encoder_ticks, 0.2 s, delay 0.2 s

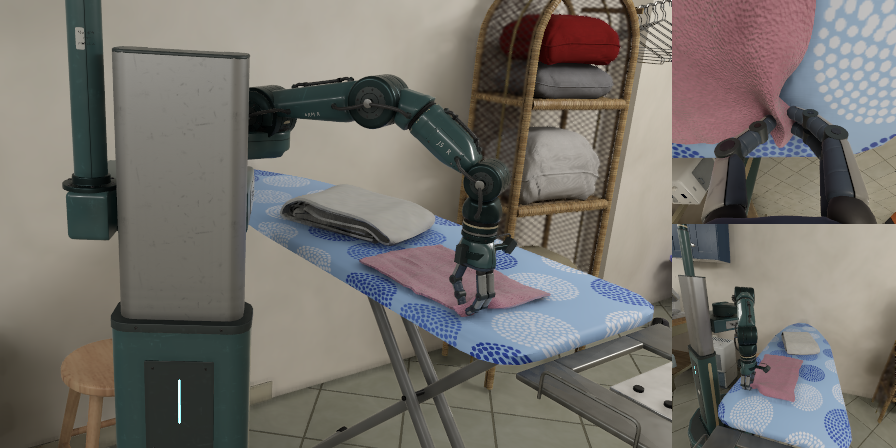R joints 57 63 70 56 2 55 29, -74 -492 917, 3 1 -100, -86 -50 -4, 10, tips 0 -14 122, 10 10 123, -10 11 123. Torso joints 788. Camera -1167 -163 1385, 95 -8 -29, -6 -100 6
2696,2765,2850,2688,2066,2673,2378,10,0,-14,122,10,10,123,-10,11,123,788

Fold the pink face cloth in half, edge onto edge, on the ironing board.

2696,2764,2853,2688,2068,2671,2377,0,0,17,104,10,-11,111,-10,-10,112,788
